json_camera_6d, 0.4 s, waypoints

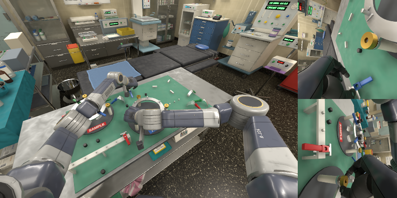R -70 111 603, 15 24 96, -96 -19 20, 11, tips 15 29 124, 15 65 125, 7 45 63, -10 42 56, -22 42 51. L -132 -74 839, -26 33 91, -86 35 -37, 17, tips 15 -24 124, 15 -70 126, 7 -43 75, -10 -40 66, -21 -39 60. Base. Camera 605, 0 -73 -68
{"right": {"position": [-0.070, 0.111, 0.603], "rotation": [-0.228, 0.953, -0.200, -0.962, -0.188, 0.197], "gripper": 0.011, "thumb": [0.015, 0.029, 0.124], "index": [0.015, 0.065, 0.125], "middle": [0.007, 0.045, 0.063], "ring": [-0.010, 0.042, 0.056], "little": [-0.022, 0.042, 0.051]}, "left": {"position": [-0.132, -0.074, 0.839], "rotation": [0.440, 0.878, -0.191, -0.859, 0.349, -0.374], "gripper": 0.017, "thumb": [0.015, -0.024, 0.124], "index": [0.015, -0.070, 0.126], "middle": [0.007, -0.043, 0.075], "ring": [-0.010, -0.040, 0.066], "little": [-0.021, -0.039, 0.060]}, "base": [0.000, 0.000, 0.000]}

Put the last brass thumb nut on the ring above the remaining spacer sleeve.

{"right": {"position": [-0.070, 0.111, 0.604], "rotation": [-0.228, 0.953, -0.200, -0.962, -0.189, 0.196], "gripper": 0.016, "thumb": [0.015, 0.025, 0.124], "index": [0.015, 0.069, 0.125], "middle": [0.007, 0.045, 0.063], "ring": [-0.010, 0.042, 0.056], "little": [-0.022, 0.042, 0.051]}, "left": {"position": [-0.133, -0.074, 0.839], "rotation": [0.440, 0.877, -0.191, -0.859, 0.349, -0.374], "gripper": 0.017, "thumb": [0.015, -0.025, 0.125], "index": [0.014, -0.069, 0.126], "middle": [0.006, -0.043, 0.075], "ring": [-0.011, -0.040, 0.066], "little": [-0.021, -0.039, 0.060]}, "base": [0.000, 0.000, 0.000]}
